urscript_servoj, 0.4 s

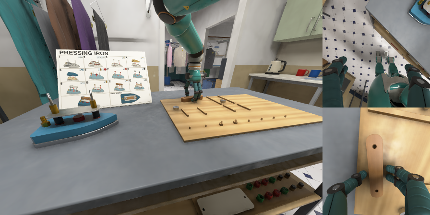R joints 101 36 126 74 81 73 -59, 393 -630 29, 0 0 -100, -88 47 0, 42, tips 0 -30 146, 12 29 147, -12 29 147. L joints 102 64 -44 119 -62 112 -4, 338 155 308, 0 0 -100, 0 -100 0, 126, tips 0 75 145, 12 -74 147, -12 -74 147. Torso joints 466. Base. Head -52 23. Camera 165 -73 211, 57 -72 -39, -78 -62 0
servoj([1.7569, 0.6333, 2.1976, 1.2835, 1.4136, 1.2686, -1.0241]) # right
rq_move(170) # right
set_thumb([0.000, -0.030, 0.146]) # right
set_index([0.012, 0.029, 0.147]) # right
set_middle([-0.012, 0.029, 0.147]) # right
servoj([1.7755, 1.1107, -0.7725, 2.0815, -1.0868, 1.9483, -0.0617]) # left
rq_move(0) # left
set_thumb([0.000, 0.075, 0.145]) # left
set_index([0.012, -0.074, 0.147]) # left
set_middle([-0.012, -0.074, 0.147]) # left
set_torso([0.466])
set_base([0.000, 0.000, 0.0000])
set_head([-0.9010, 0.4007])

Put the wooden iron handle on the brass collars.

servoj([1.7564, 0.6326, 2.1984, 1.2845, 1.4153, 1.2665, -1.0246]) # right
rq_move(216) # right
set_thumb([0.000, -0.018, 0.146]) # right
set_index([0.012, 0.017, 0.147]) # right
set_middle([-0.012, 0.017, 0.147]) # right
set_base([0.000, 0.000, 0.0001])
set_head([-0.8988, 0.4000])
